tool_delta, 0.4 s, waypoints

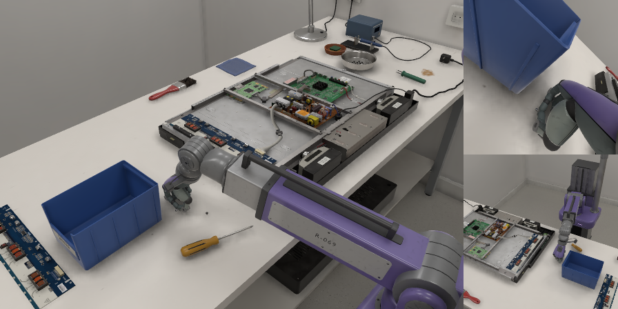R -154 802 831, 14 98 -14, -70 20 68, 0, tips 18 40 103, 20 53 102, 7 34 81, -8 30 73, -17 31 64. Camera 1596, -1 59 80, 100 2 0

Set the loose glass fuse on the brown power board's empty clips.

R500499497t501503499i500498499m500498494r500498494l501500496
